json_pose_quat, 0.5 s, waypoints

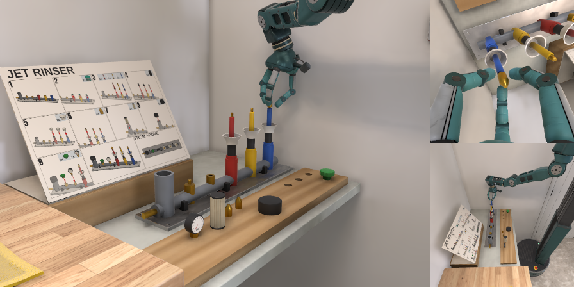R 637 -81 202, 10 24 -97, 39 88 26, 26, tips 0 -21 152, 18 11 152, -19 11 152. Base. Camera -339 673 382, 84 -48 -25, -50 -87 0
{"arm": {"position": [0.637, -0.081, 0.202], "rotation": [0.026, 0.203, 0.970, 0.129], "gripper": 0.026, "thumb": [0.000, -0.021, 0.152], "index": [0.018, 0.011, 0.152], "middle": [-0.019, 0.011, 0.152]}, "base": [0.000, 0.000, 0.000]}

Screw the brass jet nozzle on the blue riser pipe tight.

{"arm": {"position": [0.637, -0.080, 0.202], "rotation": [0.027, 0.206, 0.969, 0.131], "gripper": 0.027, "thumb": [0.000, -0.022, 0.153], "index": [0.019, 0.011, 0.152]}}
